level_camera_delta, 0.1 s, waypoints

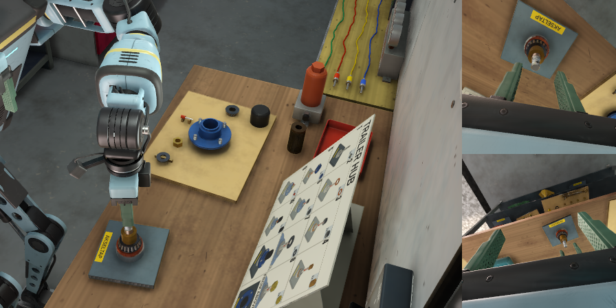R -369 662 718, 0 100 0, 36 0 93, 110. L -138 847 702, 1 100 0, -8 0 100, 49. Base. Camera 992, 5 70 71, 100 -7 0

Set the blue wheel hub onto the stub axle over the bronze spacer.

R500499501500500500500 L517476539500499500500 B500500500
